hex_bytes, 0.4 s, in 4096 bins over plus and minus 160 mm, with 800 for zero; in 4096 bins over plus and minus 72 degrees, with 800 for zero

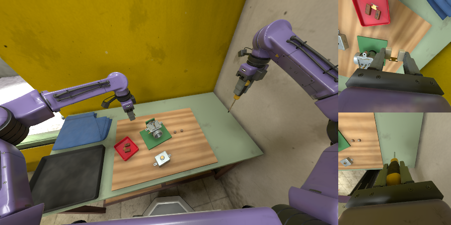R 327 314 422, 0 100 -1, 93 0 37, 30. L -215 473 415, 0 100 0, -52 0 86, 50. Base. Camera 642, 0 74 67, 100 0 0

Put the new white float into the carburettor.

800800800800800800FFF6DF6777DE8008025307E4800800800
